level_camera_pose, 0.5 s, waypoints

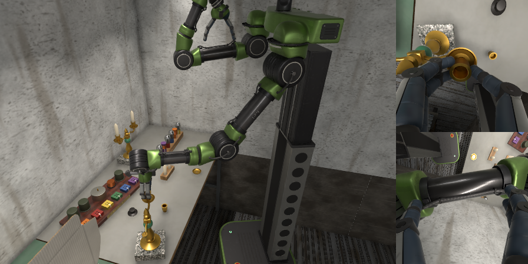R 107 239 1399, 0 100 0, -100 0 -6, 126, tips 0 -75 146, 12 74 147, -12 74 147. L -228 812 890, -1 100 -2, 3 2 100, 21, tips 0 19 144, 12 -19 146, -12 -18 145. Base. Camera 1854, 0 49 87, 100 1 0
R527560600500600500400500494126t500500500i500500500m500500500 L443703472499600498503502600021t500500500i500500500m500500500 B500500500

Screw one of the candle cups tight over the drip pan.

L442703472499600499442500582025t500502500i500498500m500498500
